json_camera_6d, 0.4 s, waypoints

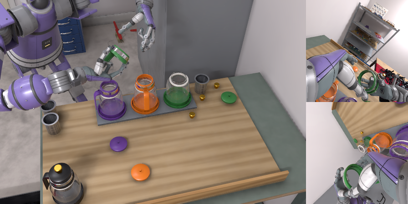R -132 -165 1184, 62 -78 3, 56 47 68, 75, tips 15 3 124, 24 92 125, 6 93 125, -10 42 57. L -75 -230 1188, -63 78 -2, -75 -60 30, 96, tips 15 9 124, 24 -104 125, 6 -103 125, -10 -40 66. Base. Camera 1125, 0 -67 -74
{"right": {"position": [-0.132, -0.165, 1.184], "rotation": [0.545, 0.407, -0.733, 0.561, 0.474, 0.679], "gripper": 0.075, "thumb": [0.015, 0.003, 0.124], "index": [0.024, 0.092, 0.125], "middle": [0.006, 0.093, 0.125], "ring": [-0.010, 0.042, 0.057]}, "left": {"position": [-0.075, -0.230, 1.188], "rotation": [-0.216, -0.204, -0.955, -0.746, -0.597, 0.296], "gripper": 0.096, "thumb": [0.015, 0.009, 0.124], "index": [0.024, -0.104, 0.125], "middle": [0.006, -0.103, 0.125], "ring": [-0.010, -0.040, 0.066]}, "base": [0.000, 0.000, 0.000]}

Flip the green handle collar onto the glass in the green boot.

{"right": {"position": [-0.132, -0.165, 1.184], "rotation": [0.546, 0.406, -0.733, 0.561, 0.474, 0.679], "gripper": 0.060, "thumb": [0.016, 0.032, 0.123], "index": [0.023, 0.077, 0.126], "middle": [0.006, 0.079, 0.124], "ring": [-0.010, 0.042, 0.057]}, "left": {"position": [-0.116, -0.185, 1.187], "rotation": [-0.224, -0.200, -0.954, -0.746, -0.595, 0.300], "gripper": 0.096, "thumb": [0.015, 0.009, 0.124], "index": [0.024, -0.104, 0.125], "middle": [0.006, -0.103, 0.125], "ring": [-0.010, -0.041, 0.065]}, "base": [0.000, 0.000, 0.000]}
